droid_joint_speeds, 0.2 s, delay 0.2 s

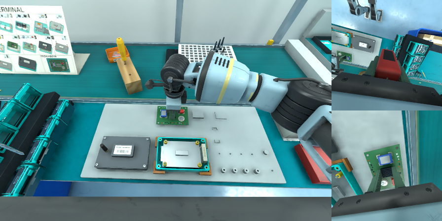R joints 104 13 -86 81 -104 87 -21, 531 -25 39, -1 1 -100, 100 -3 -1, 29. L joints 147 73 -75 129 -54 115 -114, 309 322 360, -1 -1 -100, 0 100 -1, 42. Torso joints 375. Base. Head 0 54. Camera 199 0 516, 58 0 -81, 0 -100 0

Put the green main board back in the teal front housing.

[0.13, 0.02, 0.08, 0.09, 0.11, 0.15, 0.04, 0.83, 0.00, 0.00, 0.00, 0.00, 0.00, 0.00, 0.00, 0.70, 0.000, 0.000, 0.000, 0.00, 0.00, 0.00]
